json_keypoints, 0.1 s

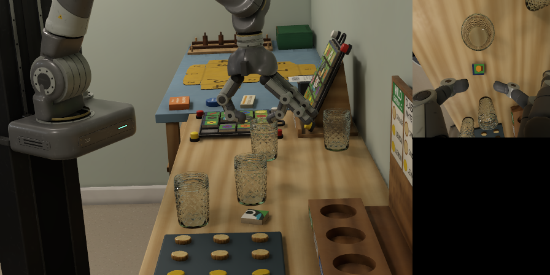R 543 146 125, 4 2 -100, 96 28 4, 48, tips 0 -37 158, 30 125 157, 0 34 160, -30 125 157. Base. Camera 1367 -1140 563, -58 76 -30, 81 59 -6
{"arm": {"points": [537.8, 144.1, 244.8, 510.2, 136.5, 123.4, 575.4, 155.8, 126.4], "thumb": [0.0, -37.0, 158.0], "index": [30.3, 125.1, 156.5], "middle": [0.0, 34.4, 160.4], "ring": [-30.3, 125.0, 156.5]}, "base": [0.0, 0.0, 0.000]}

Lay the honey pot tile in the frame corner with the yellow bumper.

{"arm": {"points": [536.7, 131.5, 192.6, 510.2, 122.5, 70.9, 574.7, 146.0, 74.6], "thumb": [0.0, -37.3, 158.0], "index": [30.3, 124.9, 156.7], "middle": [0.0, 34.5, 160.3]}}
